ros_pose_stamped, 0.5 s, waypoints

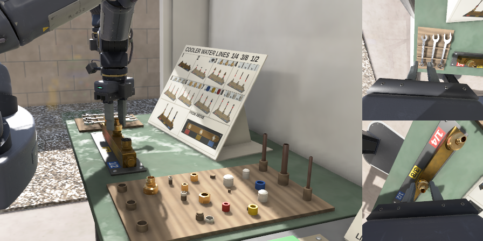R 381 155 856, 0 0 -100, 78 63 -1, 37. L 409 492 950, 0 0 -100, 0 -100 0, 24. Base. Camera 195 -843 1131, 34 91 -26, 94 -35 1
right_pose: {position: {x: 0.3806, y: 0.1552, z: 0.8564}, orientation: {x: -0.431, y: -0.902, z: 0.003, w: 0.000}}
right_gripper: {position: 0.0372}
left_pose: {position: {x: 0.4087, y: 0.4922, z: 0.9504}, orientation: {x: 1.000, y: 0.000, z: -0.002, w: 0.001}}
left_gripper: {position: 0.0237}
base: {forward: 0.0000, left: 0.0000, turn_left: 0.000}

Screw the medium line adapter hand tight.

right_pose: {position: {x: 0.3805, y: 0.1548, z: 0.8559}, orientation: {x: 0.107, y: -0.994, z: 0.001, w: 0.001}}
left_pose: {position: {x: 0.4087, y: 0.4916, z: 0.9505}, orientation: {x: 1.000, y: 0.000, z: -0.001, w: 0.000}}
base: {forward: -0.0002, left: 0.0007, turn_left: 0.000}
